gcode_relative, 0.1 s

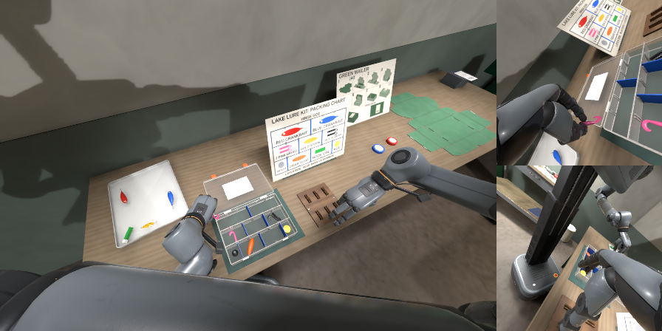R 376 -300 155, -6 5 -100, -50 86 7, 96, tips 17 -13 122, 29 105 124, 6 107 125, -13 40 66. L 345 170 114, 19 16 -97, -98 15 -16, 0, tips 17 -35 123, 24 -53 124, 6 -44 70, -13 -41 63. Base. Head 6 54. Camera 123 8 729, 58 6 -81, 10 -99 0

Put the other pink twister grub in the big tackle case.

T2 G91 G1 X-8.7 Y-17.7 Z-0.6 A0.5 B-0.1 C-0.1 S0.0
